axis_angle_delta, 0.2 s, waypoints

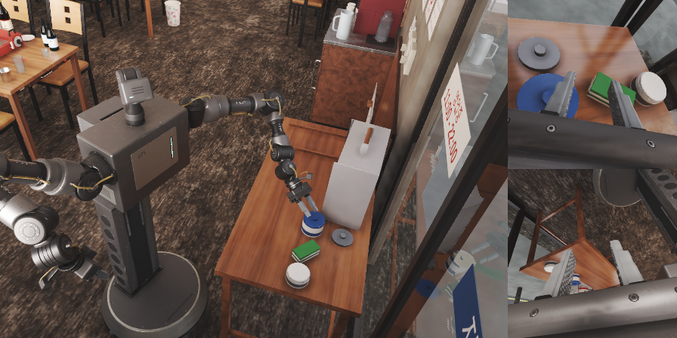R 300 -410 390, 0 44 -90, -100 1 0, 46. L 605 399 154, 82 -20 -54, -13 -98 16, 43. Base. Camera 1003 -757 1411, -39 64 -66, 82 57 7

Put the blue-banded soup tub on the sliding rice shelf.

right position: 0.0 0.0 0.0
left position: -0.5 3.0 -2.9; rotation: 0.50 -0.86 -0.05 10.0
base: 0.0 0.0 0.0
